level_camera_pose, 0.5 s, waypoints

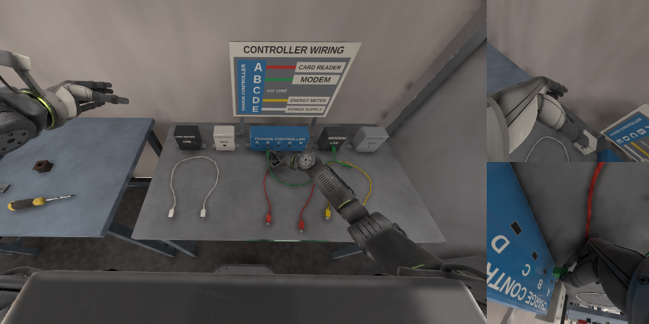R 119 624 485, -70 0 72, -15 98 -14, 1, tips 10 30 105, 14 50 106, 6 38 53, -9 35 47, -18 35 43. L -286 231 347, 65 45 61, 72 -11 -68, 81, tips 13 10 103, 18 -89 104, 3 -89 105, -11 -90 102, -24 -88 86. Base. Camera 663, 0 82 57, 100 0 0
R530656371430500572485598486001t500500500i500500500m500500500r500500500l500500500 L428558337565545561572489432081t500500500i500500500m500500500r500500500l500500500 B500500500

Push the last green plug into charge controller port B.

R530656372431499572486598488001t506527487i505473486r501499501l501499501
